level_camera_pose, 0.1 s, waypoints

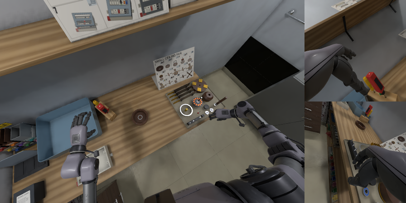R 518 833 210, -1 100 -3, -98 0 21, 43, tips 15 18 124, 23 76 125, 5 75 125, -11 40 66, -27 38 59. L -356 586 128, -10 71 70, 10 71 -70, 96, tips 15 12 123, 26 -105 124, 5 -106 125, -16 -106 122, -40 -102 103. Base. Head -18 66. Camera 915, 0 91 41, 100 0 0
R629708302499600497402500521043t500500500i500500500m500500500r500500500l500500500 L411646282490571570510571430096t500500500i500500500m500500500r500500500l500500500 B500500500 E500500

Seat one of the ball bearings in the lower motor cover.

R630708303500600497402500521042t500499501i500499500l500499500 L411647282490571569510570429096 B490462565 E501500
